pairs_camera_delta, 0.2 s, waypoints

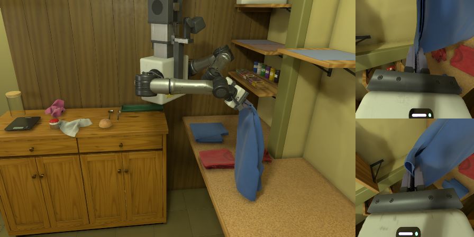R 326 -63 1212, 81 41 41, -54 81 25, 5. L 308 -113 1330, 83 54 11, -54 76 35, 5. Base. Camera 891, 2 -92 -39

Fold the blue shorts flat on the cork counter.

R: position x=-21 y=+5 z=-14 rotation rx=+0.0 ry=+1.8 rz=+0.8 grip=-3 | L: position x=-16 y=+5 z=-13 rotation rx=+0.0 ry=+1.8 rz=+0.8 grip=-5 | base forward=+0 left=+0 turn_left=+1.9
